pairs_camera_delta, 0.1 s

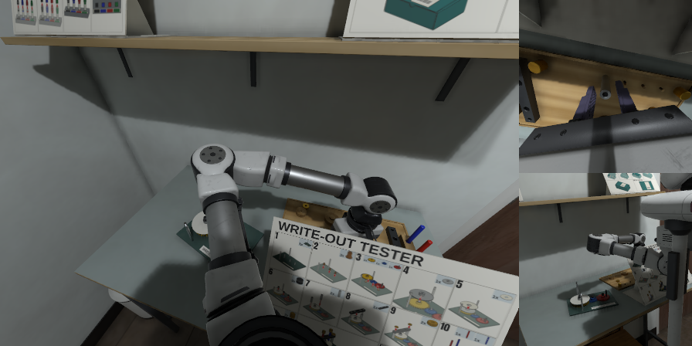R 258 224 534, 0 78 63, -99 8 -9, 36. Base. Camera 1474, 0 -78 -63

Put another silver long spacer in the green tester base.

position x=+0 y=+0 z=+0 rotation rx=-0.1 ry=-0.1 rz=+0.1 grip=-36 | base forward=+0 left=+0 turn_left=+0.0
